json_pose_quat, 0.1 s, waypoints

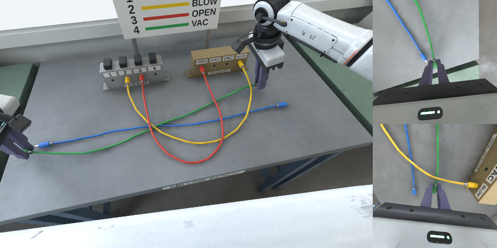R 567 -319 46, 2 -25 -97, 100 8 0, 15. L 394 405 46, 4 25 -97, -99 17 0, 15. Base. Head -7 57. Camera 139 -8 500, 54 -6 -84, -12 -99 0
{"right": {"position": [0.567, -0.319, 0.046], "rotation": [0.093, 0.672, 0.729, -0.086], "gripper": 0.015}, "left": {"position": [0.394, 0.405, 0.046], "rotation": [0.097, -0.641, 0.757, 0.080], "gripper": 0.015}, "base": [0.000, 0.000, 0.000], "head": [-0.120, 1.000]}

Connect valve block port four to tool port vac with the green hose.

{"right": {"position": [0.572, -0.334, 0.067], "rotation": [0.097, 0.640, 0.758, -0.082], "gripper": 0.000}, "left": {"position": [0.409, 0.385, 0.065], "rotation": [0.097, -0.607, 0.785, 0.079], "gripper": 0.000}, "head": [-0.119, 0.998]}
